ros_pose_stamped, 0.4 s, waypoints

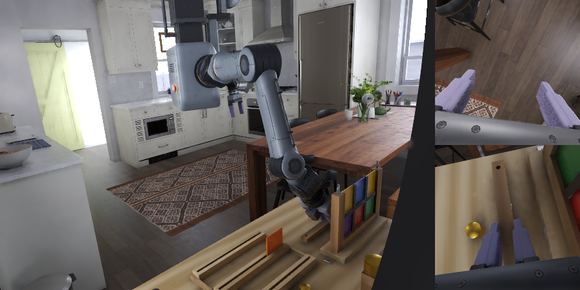R 258 -632 30, 57 26 -78, 41 -91 0, 21. L 347 388 219, 10 -9 -99, -79 -61 -2, 94. Base. Camera -281 -1336 520, 26 93 -26, 95 -29 -8
right_pose: {position: {x: 0.2580, y: -0.6319, z: 0.0299}, orientation: {x: -0.922, y: -0.199, z: -0.326, w: 0.071}}
right_gripper: {position: 0.0207}
left_pose: {position: {x: 0.3469, y: 0.3885, z: 0.2194}, orientation: {x: 0.896, y: -0.440, z: 0.064, w: 0.021}}
left_gripper: {position: 0.0940}
base: {forward: 0.0000, left: 0.0000, turn_left: 0.000}

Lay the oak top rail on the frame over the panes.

right_pose: {position: {x: 0.2771, y: -0.6683, z: 0.1863}, orientation: {x: -0.922, y: -0.197, z: -0.326, w: 0.070}}
right_gripper: {position: 0.0000}
left_pose: {position: {x: 0.3471, y: 0.3881, z: 0.2194}, orientation: {x: 0.896, y: -0.439, z: 0.065, w: 0.021}}
base: {forward: -0.0001, left: -0.0002, turn_left: 0.000}
